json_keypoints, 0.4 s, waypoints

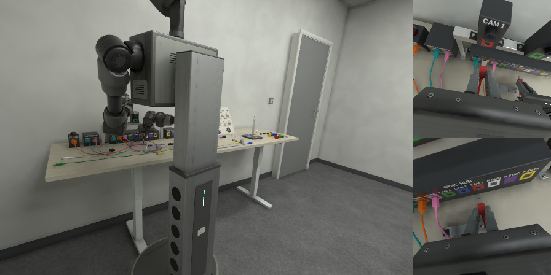R 636 -152 58, 62 -12 -77, -18 -98 0, 15. L 655 26 179, 62 -11 -77, -18 -98 0, 15. Base. Camera -709 565 429, 67 -70 -23, -71 -70 6
{"right": {"points": [561.3, -138.1, 150.7, 639.2, -135.0, 57.9, 632.8, -169.2, 57.9]}, "left": {"points": [579.9, 40.0, 272.2, 651.4, 9.4, 179.1, 657.7, 43.6, 179.2]}, "base": [0.0, 0.0, 0.000]}

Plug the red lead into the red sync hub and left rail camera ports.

{"right": {"points": [589.1, -143.3, 143.5, 665.9, -147.4, 50.8, 662.3, -167.0, 50.8]}, "left": {"points": [616.1, 35.6, 279.4, 679.1, 13.0, 179.3, 682.7, 32.6, 179.2]}, "base": [-0.1, 0.0, 0.000]}
